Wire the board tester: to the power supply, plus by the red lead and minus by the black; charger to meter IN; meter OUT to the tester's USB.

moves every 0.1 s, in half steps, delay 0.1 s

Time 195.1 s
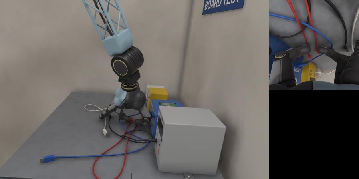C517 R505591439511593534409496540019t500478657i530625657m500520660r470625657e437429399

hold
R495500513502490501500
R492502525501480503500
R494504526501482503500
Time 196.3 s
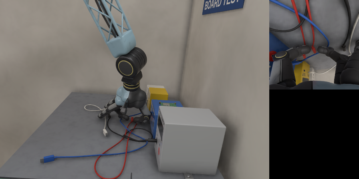C517 R504592445505593536404494529019t500478658i530625657m500520660r470625657e437432402

hold
Rt500504500m500495500
Rt500504500m500495500
Rm500495500
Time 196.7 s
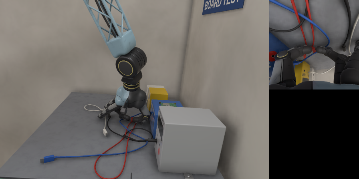C517 R504592445505593536404494529009t500482658i530625657m500515660r470625657e437432402

Rt500504500m500495500
Rt500500499m500499500
R500502500t500502498i500497503m500495497r500497502
Rt500503498i500493506m500494497r500493506
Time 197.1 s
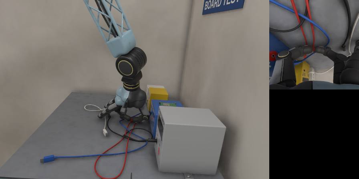C517 R504592445505593536404494529005t500484658i530625657m500512661r470625657e437432402

Ri500493506m500494497r500493506
Ri500492506r500492506
Ri500492506r500492506
Ri500492506r500492506
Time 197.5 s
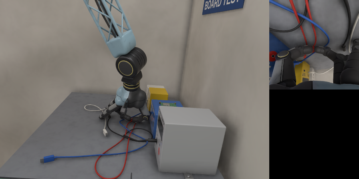C517 R504592445505593536404494529004t500484658i530619662m500511660r470616664e437432402

Ri500492506r500492505
Rr500493505
Ri500492506r500495503
R500502496500500500500r500495503
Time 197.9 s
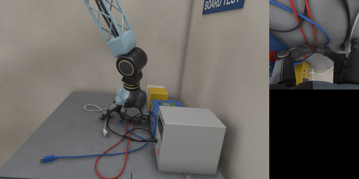C517 R504592445504593536404493529004t500484658i530617664m500511660r470607670e437433402

R501500487501500503500r500498501
R503500477501502503500i500492505r500498501
R501500470501506503500i500493505r500498501
R501500466502508501500i500493505
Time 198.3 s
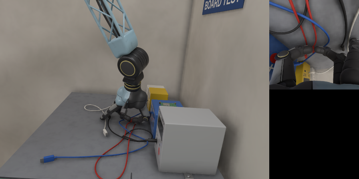C517 R504592442502593537405490530004t500484658i530612667m500511660r470603672e438432400

R499502465500508500500i500493504r500498501
R500502472500506500500i500497502r500498501e506490474
R501502486
Ri500495503
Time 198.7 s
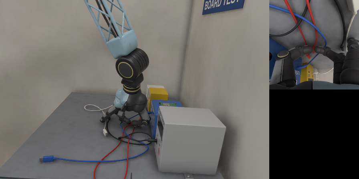C517 R504592435503593537407488536004t500484658i530610669m500511660r470601673e439431396

R500500500i500496502r500499500
hold
Ri500495503
Ri500494504
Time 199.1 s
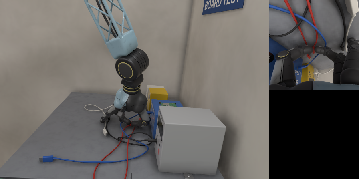C517 R504592435503593537407488535004t500484658i530609669m500511660r470600674e439431396

R497502497499502497500
R492502493499506497500
R489502489501508498500i500496502
R485504488501508498500
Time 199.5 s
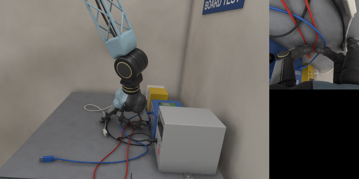C517 R503591434504593537408488538004t500484658i530607671m500511660r470600674e439429395

R484506487501508498500
R484504487499508497500t500504498i500495503
R484504487499508497500
R484502487499510497500
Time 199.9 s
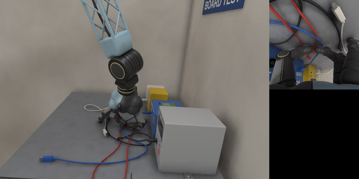C517 R500591432506593537412487545003t500484658i530606671m500511660r470600674e439427392

R482504486499510497500
R484504487500510496500
R485504490500506496500
hold
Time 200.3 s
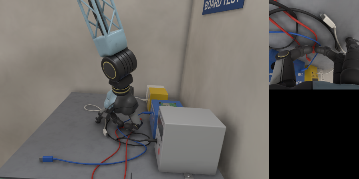C517 R497591429508593537416487552003t500484658i530604672m500511660r470600674e439424389

hold
hold
R500500500t500506497i500498501m500491495r500502499
R499494502t500509495m500486492r500501499
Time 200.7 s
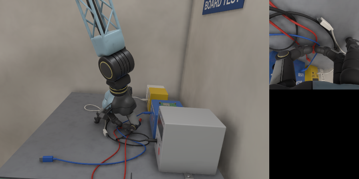C517 R496591428508593537416487552003t500484658i530604672m500511660r470600674e439424388

R499490502t500511494i500496502m500484490r500498501
R500488500499500497500i500495502r500496502
R501492498t500508495i500494503m500488493r500495503
Ri500495502r500496502
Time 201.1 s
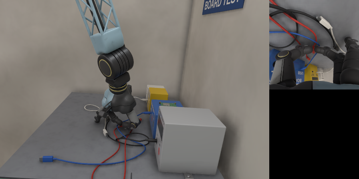C517 R496589429510593536415488552003t500484659i530600674m500510660r470598674e438422388

Ri500496502
hold
hold
R499488493498506499500
R497476486498512499500
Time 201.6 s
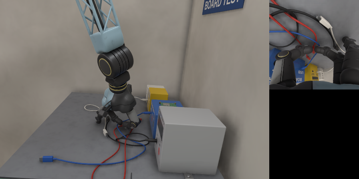C517 R496589428510593536416489553003t500484659i530596676m500510660r470595676e437421388

R496466479496516499500
R496464473496520499500e485458483
R495464468496522499500t500509495i500499500m500487493r500499500e487458480
R496466462494524498500m500486492e484458485
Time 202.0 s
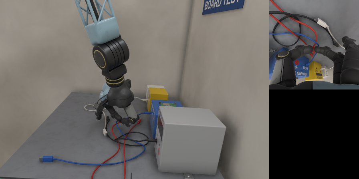C517 R495582423516593532423491564003t500484658i530595676m500510660r470595676e434412385

R497470458494526498500t500508496m500489494e483462489
R498476452494530498500t500508496i500501500m500489494r500501500
R501484453494526498500m500488494
R500492474t500509495m500488493
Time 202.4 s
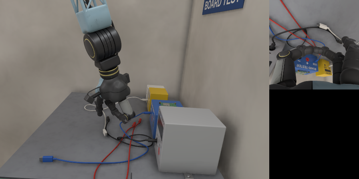C517 R495576413523594524438495578000t500488657i530595676m500506658r470595676e432405381

Rm500487493
R499502502i500499500r500499500
Rt500506497i500495502m500491495r500494502
R500500500t500503498i500492503m500495498r500491503
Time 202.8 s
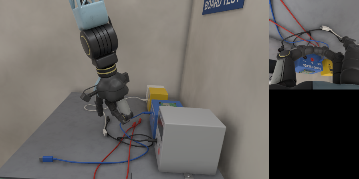C517 R495576411524594523440496580000t500488657i530594676m500505658r470594676e431405381

R505506515502494501500t500500499i500499501m500499499r500499501
R512514535503488499500t500494500i500516492m500508501r500514493
R516522545503484499500t500489501i500531482m500515501r500525487
R518524548503482499500t500488502i500524485m500516502r500530481
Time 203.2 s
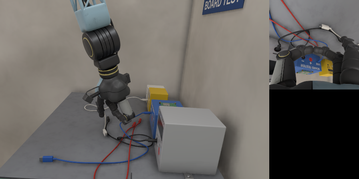C517 R496578416523594525436495576001t500485657i530600674m500509659r470597675e433409385

R518528546503482499500t500492500i500516489m500510501r500521486
R521528540503482497500t500496500i500510492r500513490
R515522527503488499500t500499500r500505496
R506508511
